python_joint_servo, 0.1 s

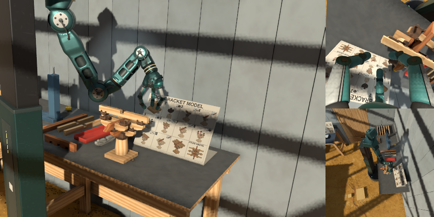R joints 31 20 120 -29 -107 -152, 393 -248 285, 0 0 -100, -24 97 0, 50, tips 0 -33 152, 29 17 152, -29 16 152. Torso joints 751. Base. Camera -513 -1314 696, 65 71 -29, 75 -66 7
arm.servo_j([0.539, 0.354, 2.091, -0.503, -1.873, -2.648])
arm.gripper.move(0.050)
arm.move_thumb(0.000, -0.033, 0.152)
arm.move_index(0.029, 0.017, 0.152)
arm.move_middle(-0.029, 0.016, 0.152)
torso.move(0.751)
base.move(0.000, 0.000, 0.000)

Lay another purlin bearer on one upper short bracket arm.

arm.servo_j([0.402, 0.340, 2.076, -0.476, -1.836, -2.656])
arm.move_index(0.028, 0.017, 0.152)
